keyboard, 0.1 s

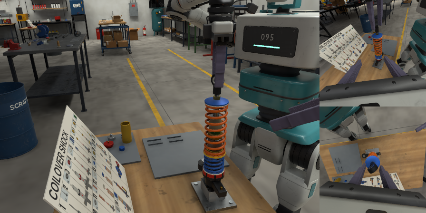R 162 210 720, 0 100 0, -8 0 -100, 52. L 278 247 522, -55 57 61, 74 0 67, 88. Base. Camera 1357, -2 37 93, 100 4 0

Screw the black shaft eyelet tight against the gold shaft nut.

R> f1 q12
